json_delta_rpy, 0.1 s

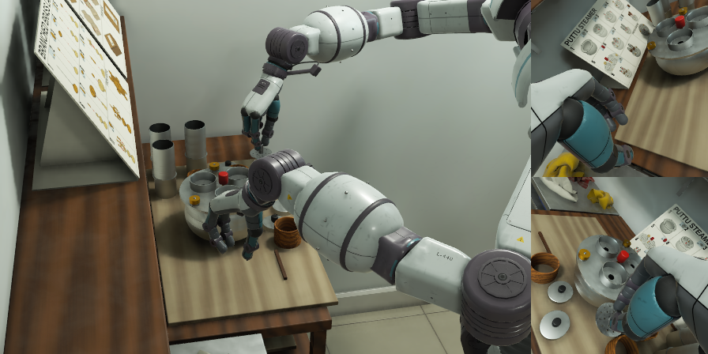R 668 -174 189, 0 0 -100, 60 80 0, 0, tips 21 44 154, 24 71 155, 8 55 82. L 660 304 206, 0 0 -100, -87 49 0, 33, tips 22 -31 153, 34 -84 155, 9 -84 154. Base. Camera 452 1608 1174, 10 -85 -52, -99 -12 1

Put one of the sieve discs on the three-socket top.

{"right": {"position": {"x": 14.4, "y": 15.4, "z": 6.8}}}
